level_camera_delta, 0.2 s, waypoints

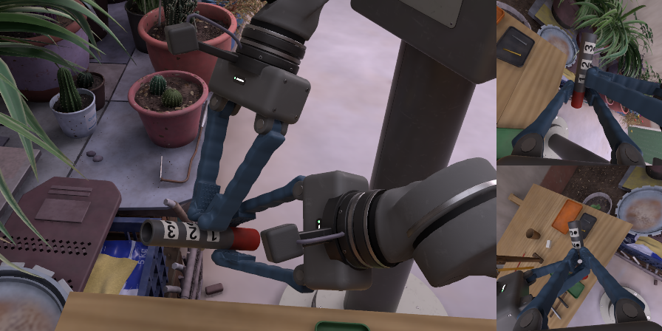R -41 386 351, -35 79 -49, -60 21 77, 4. L -20 422 350, -70 58 43, 1 -59 81, 24. Camera 637, 0 67 74, 100 0 0

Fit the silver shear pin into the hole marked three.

R505490506500500500496 L500499500500500500476
